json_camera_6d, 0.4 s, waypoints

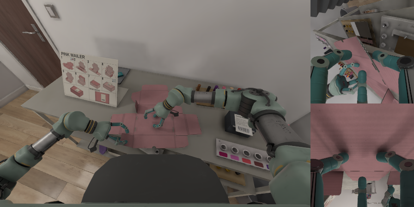R -19 93 700, -53 55 65, -44 48 -76, 59, tips 0 -37 146, 33 19 146, -33 19 146. L -160 173 606, 77 42 49, -64 50 58, 45, tips 0 30 146, 27 -15 147, -26 -15 147. Base. Head 0 49. Camera 615, 0 -66 -75
{"right": {"position": [-0.019, 0.093, 0.700], "rotation": [0.726, 0.687, 0.012, -0.437, 0.475, -0.764], "gripper": 0.059, "thumb": [0.000, -0.037, 0.146], "index": [0.033, 0.019, 0.146], "middle": [-0.033, 0.019, 0.146]}, "left": {"position": [-0.160, 0.173, 0.606], "rotation": [0.001, 0.754, -0.657, -0.643, 0.504, 0.577], "gripper": 0.045, "thumb": [0.000, 0.030, 0.146], "index": [0.027, -0.015, 0.147], "middle": [-0.026, -0.015, 0.147]}, "base": [0.000, 0.000, 0.000], "head": [0.003, 0.851]}

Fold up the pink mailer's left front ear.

{"right": {"position": [-0.018, 0.105, 0.708], "rotation": [0.727, 0.686, 0.011, -0.435, 0.473, -0.766], "gripper": 0.083, "thumb": [0.000, -0.046, 0.148], "index": [0.059, 0.025, 0.148], "middle": [-0.033, 0.019, 0.146]}, "left": {"position": [-0.114, 0.155, 0.583], "rotation": [0.002, 0.753, -0.658, -0.657, 0.497, 0.567], "gripper": 0.045, "thumb": [0.000, 0.030, 0.146], "index": [0.027, -0.015, 0.147], "middle": [-0.026, -0.016, 0.147]}, "base": [0.000, 0.000, 0.000], "head": [0.004, 0.851]}
